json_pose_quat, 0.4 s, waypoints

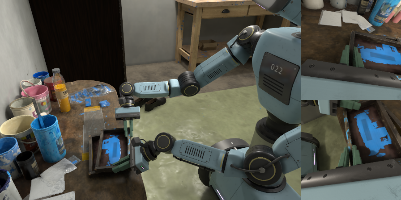R 560 -229 547, 13 77 -63, 98 -18 -1, 11. L 638 -61 546, 86 -15 -48, -18 -98 0, 11. Camera 661 496 1166, -23 -82 -52, -96 27 0
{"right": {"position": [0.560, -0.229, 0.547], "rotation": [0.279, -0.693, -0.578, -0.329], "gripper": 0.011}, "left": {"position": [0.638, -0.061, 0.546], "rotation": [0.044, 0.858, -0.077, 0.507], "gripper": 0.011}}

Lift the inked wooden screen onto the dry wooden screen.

{"right": {"position": [0.559, -0.229, 0.545], "rotation": [0.281, -0.691, -0.578, -0.330], "gripper": 0.046}, "left": {"position": [0.637, -0.062, 0.545], "rotation": [0.043, 0.858, -0.074, 0.506], "gripper": 0.046}}
